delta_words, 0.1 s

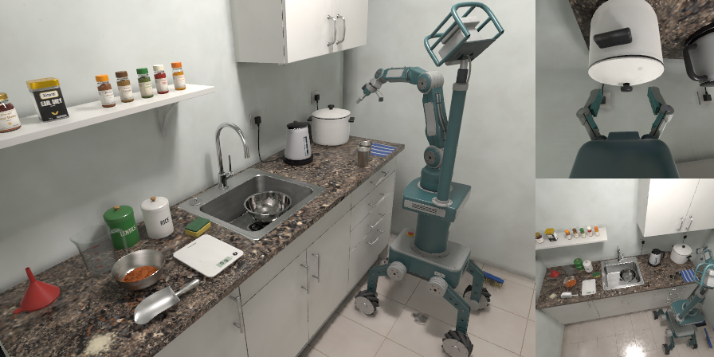R 526 516 2152, -57 76 31, -48 0 -88, 62. Base. Camera 1704, -3 42 91, 100 7 0

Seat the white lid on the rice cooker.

R right 5 near 3 tipaway 0 B500500500
